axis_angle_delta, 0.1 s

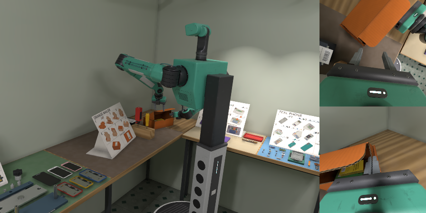R 553 -269 100, 96 -1 -28, -3 -100 -5, 2. L 481 -58 198, 22 -34 -91, -83 -55 1, 60. Base. Camera -1084 1370 801, 71 -65 -26, -66 -75 7

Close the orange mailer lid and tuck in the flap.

right position: 0.0 0.0 -0.1; rotation: -0.01 0.93 -0.36 0.3; gripper: 0.0
left position: 2.2 -2.4 0.2; rotation: 0.30 0.60 -0.74 12.9
base: 0.0 0.0 0.0
